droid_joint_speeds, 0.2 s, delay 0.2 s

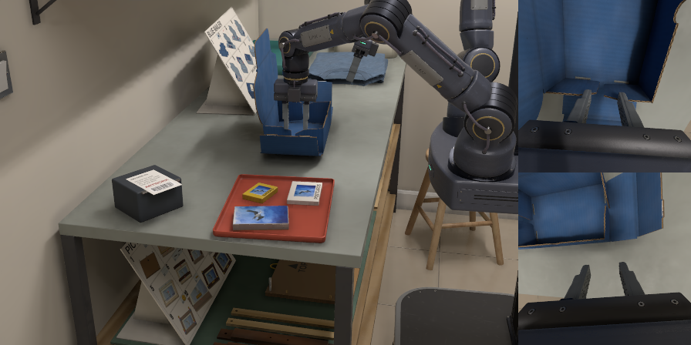R joints -13 3 -6 119 -18 43 16, 411 -190 981, 31 16 -94, 3 -99 -16, 44. L joints -8 48 20 76 -36 71 -49, 538 57 913, 0 0 -100, -100 -3 0, 40. Torso joints 465. Base. Camera 284 1783 1540, 19 -90 -40, -98 -19 -2

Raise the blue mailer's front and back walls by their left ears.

[0.58, 0.59, -0.26, -0.98, 0.74, 0.73, -1.14, 0.60, 0.00, 0.00, 0.00, 0.00, 0.00, 0.00, 0.00, 0.63, 0.000, 0.000, 0.000, 0.00]
